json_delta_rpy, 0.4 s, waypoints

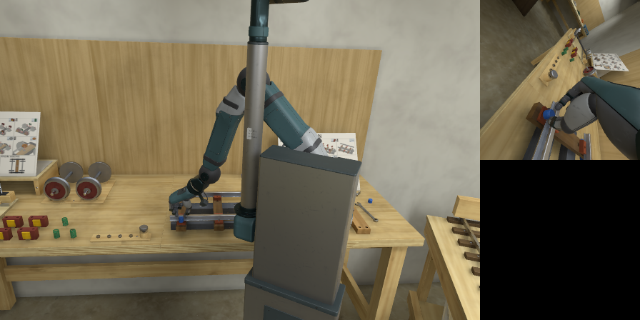R 50 500 93, 26 13 -96, -38 93 2, 8, tips 15 31 124, 16 63 125, 6 44 73. Base. Camera -894 -182 781, 84 39 -37, 44 -90 4

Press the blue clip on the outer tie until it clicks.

{"arm": {"position": {"x": 0.0, "y": 0.3, "z": 3.6}, "rotation": {"roll": -0.1, "pitch": -0.1, "yaw": -0.1}, "grip": 0.03, "thumb": {"thumb_x": 0.0, "thumb_y": 3.0, "thumb_z": -0.5}, "index": {"index_x": -0.1, "index_y": -3.5, "index_z": -0.5}, "middle": {"middle_x": 0.0, "middle_y": 0.1, "middle_z": 0.4}}}
